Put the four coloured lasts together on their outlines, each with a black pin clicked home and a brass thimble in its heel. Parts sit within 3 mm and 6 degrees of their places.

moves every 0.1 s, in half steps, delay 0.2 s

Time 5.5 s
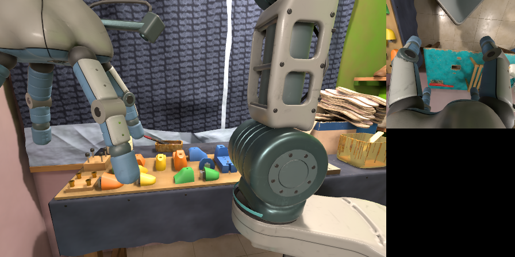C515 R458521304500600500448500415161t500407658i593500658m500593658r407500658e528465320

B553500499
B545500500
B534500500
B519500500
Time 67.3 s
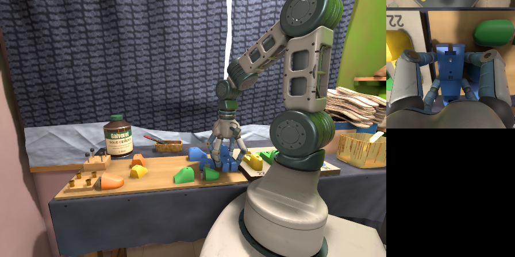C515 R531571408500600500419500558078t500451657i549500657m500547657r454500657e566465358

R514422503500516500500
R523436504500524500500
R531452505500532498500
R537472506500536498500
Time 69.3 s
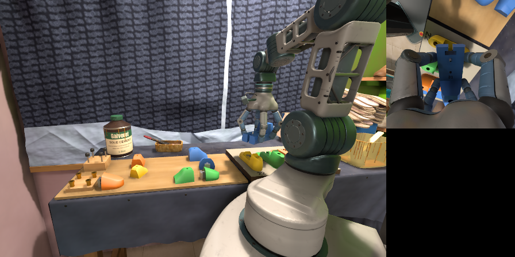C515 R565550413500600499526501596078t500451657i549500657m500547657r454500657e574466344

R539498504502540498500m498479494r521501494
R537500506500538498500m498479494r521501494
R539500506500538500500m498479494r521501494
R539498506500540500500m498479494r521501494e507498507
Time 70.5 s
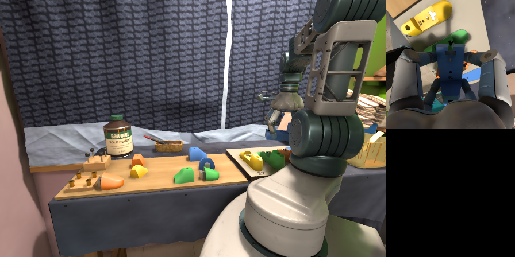C515 R590550416500600499591501542078t500451657i549500657m500547657r454500657e575465349

R537498506500540500500i479501495m498479494r521501494
R537498504502538500500i479501495m498479494r521501494
R539498504502538498500i479501495m498479494r521501494
R539498506500540498500i479501495m498479495r521501495e516502514
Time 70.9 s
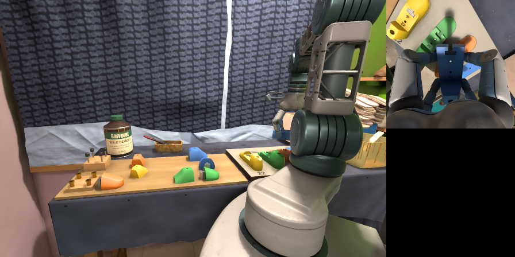C515 R599550417500600500599500511078t500451657i549500657m500547657r454500657e576465352

R539498506500540500500i479501495m498479495r521501495
R539498504500538500500i479501495m498479494r521501494
R539498504500538500500i479501495m497479495r521501494
R537498506500538498500i479501495m497479495r521501494
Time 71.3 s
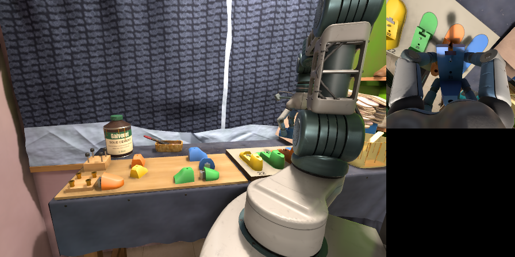C515 R606550418500600500599500485078t500451657i549500657m500547657r454500657e579466355

R539500504500540498500i479501495m497479495r521501494
R535500504500536498500i479501495m497479495r521501494
R531504505500532500500i479501495m497479495r521501494
R524518503502526500500i479501495m497479494r521501494
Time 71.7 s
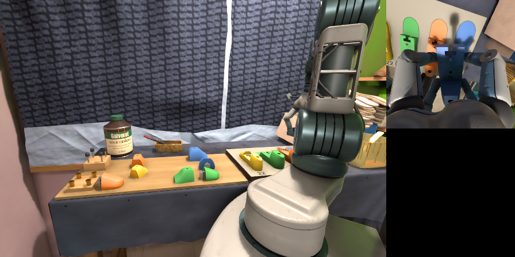C515 R614550419500600499591500458078t500451657i549500657m500547657r454500657e581466359

R518532502502518500500i479501495m497479494r521501494
R512548501500512498500i479501495m497479494r521501494
R506560499i479501495m497479495r521501494
R500558500i479501495m497479495r521501494
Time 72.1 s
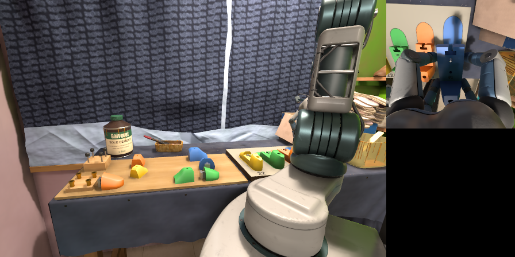C515 R619557420500600500582500442078t500451657i549500657m500547657r454500657e584467363

R500546500i479501495m497479495r521501494
R500530500i479501495m497479495r521501494
R500518500i479501495m497479494r521501494
R498508498i479501495m497479494r521501494
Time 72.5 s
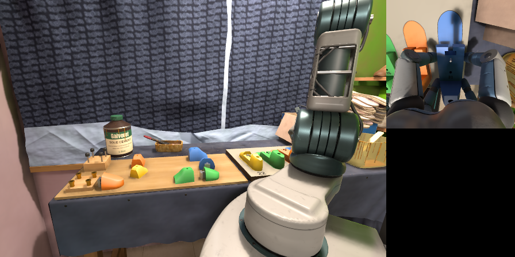C515 R620567420500600500581499442078t500451657i549500657m500547658r454500657e586468366

Ri479501495m497479494r521501494
Ri479501495m497479495r521501494
Ri479502495m497479495r521501494
Ri479502495m497479495r521502494
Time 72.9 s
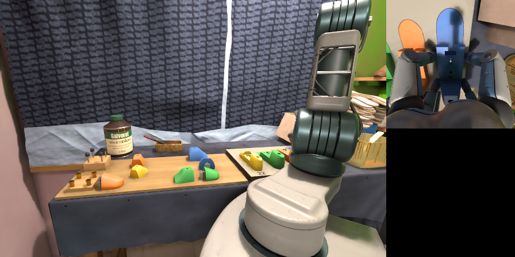C515 R620569420501600500581499442078t500451657i549500657m500547658r454500657e586468367

R500500500500502502500i479502495m497479494r521502494
R498502498498502502500i479502495m497479494r521502494
R500504498i479502495m497479494r521502494
R498506500i479502495m497479494r521502494
R500510500i479502495m497479494r521502494
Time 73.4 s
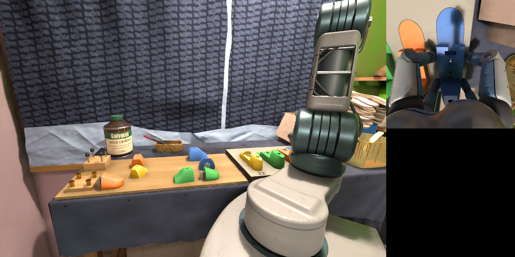C515 R619569420499600499581500441078t500451657i549500657m500547658r454500657e586469367

R500512498i479502495m496479494r522502494
R500510500i479502495m496479494r522502493
R500510500t500509498i485501497m497485496r515501496
R500504500t500503499i496500499m499496499r504500499e508502497
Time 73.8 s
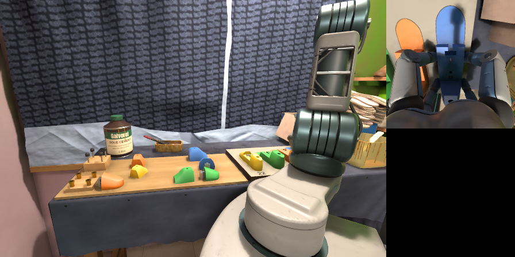C515 R619572420500600499581500441078t500451657i549500657m500547658r454500657e587469368

R500502498t500499500i501500500m500501500r499500500
Rt500497500i503500500m500503500r497500500
Rt500495500i505500500m500506500r494500500
Rt500494500i506500500m500508500r492500500
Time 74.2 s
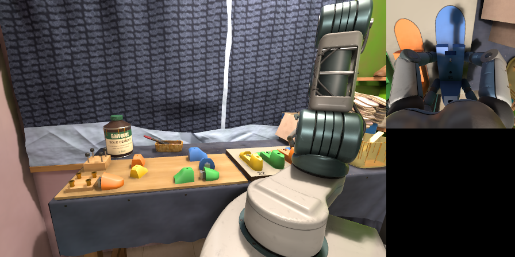C515 R619572420500600499581500441081t500449657i551500657m500549657r452500657e588469368

R500500500t500495501i505500501m500508500r491500500
Rt500499501i502500501m500503500r496500500
R500492500i500500501
R500480500t500502500m500499500r501500500
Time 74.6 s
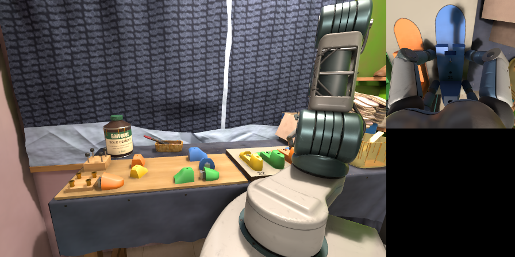C515 R619572420500600499581500441094t500443658i557500657m500556657r444500657e588469368

R500458500i499500500
R500436500t500501500i499500500m500499500
R496424498t500505500i495500500m500495500r505500500
R492426499500496500500
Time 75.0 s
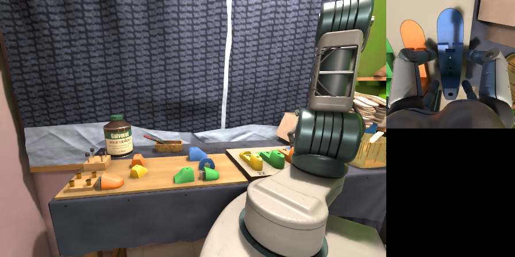C515 R619562420500600499581500441092t500445658i556500658m500556657r445500657e586468365

R479438496500490500500t500505500i495500500m500495500r505500500
R463456494498484502500t500505500i495500500m500495500r505500500
R445474490498476502500t500505500i495500500m500495500r505500500
R428488487500468500500t500505500i495500500m500495500r505500500
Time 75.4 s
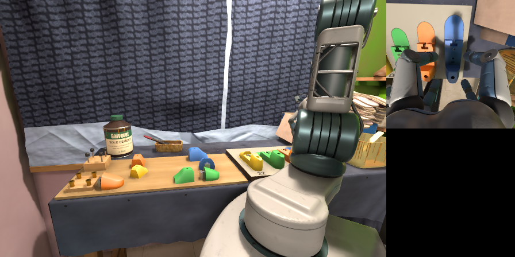C515 R614550419499600499586500448080t500451658i550500658m500550657r450500657e581466359

R418496484500464500500t500505500i494500500m500495500r505500500e474496459
R414500483500462500500t500505500i494500500m500495500r505500500
R416500483498460502500t500505500i494500500m500495500r505500500
R412500483498460502500t500505500i494500500m500495500r505500500
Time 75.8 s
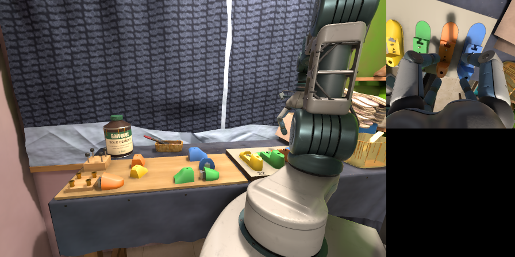C515 R597549416500600500596500472068t500457658i543500658m500544658r456500657e575465351

R412500483500460502500t500505500i494500500m500495500r505500500
R414500483500460502500t500505500i494500500m500495500r505500500
R414500485500462502500t500505500i494500500m500495500r505500500
R414500485498462500500t500505500i494500500m500495500r505500500
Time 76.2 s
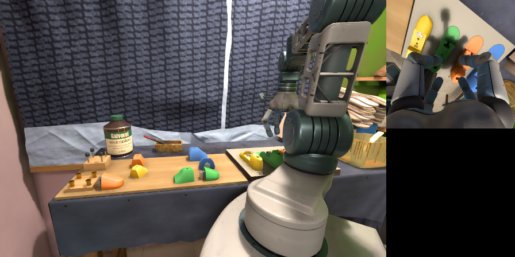C515 R578549412500600499600500502056t500464658i537500658m500539657r462500657e571466344

R414500483498460500500t500505500i494500500m500495500r504500500e505504485
R414500483500460502500t500505500i494500500m500495500r504500500
R414500483500462502500t500505500i494500500m500495500r504500500
R412500485500462502500t500505500i494500500m500495500r504500500
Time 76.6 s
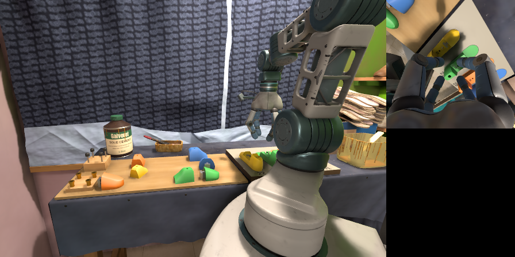C515 R562549409500600499596500527046t500469658i531500658m500534657r466500657e571467340

R414500485498460502500t500505500i494500500m500495500r504500500
R414500483498460502500t500505500i494500500m500495500r504500500
R414500483500460502500t500505500i494500500m500495500r504500500
R414500485500462500500t500505500i494500500m500495500r504500500
